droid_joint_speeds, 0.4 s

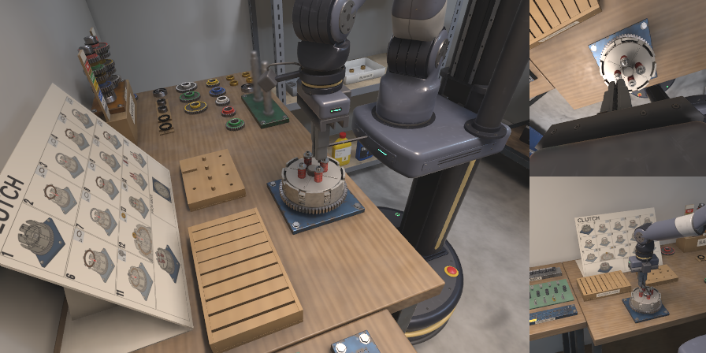R joints -30 25 92 0 62 34, 418 209 1019, 0 1 -100, -7 -100 -1, 4. Torso joints 525. Base. Camera 635 631 1344, -20 -75 -63, -95 31 -8

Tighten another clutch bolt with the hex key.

[-0.01, 0.01, 0.01, -0.01, -0.01, -2.23, 1.00, 0.000, 0.000, 0.000, 0.000]
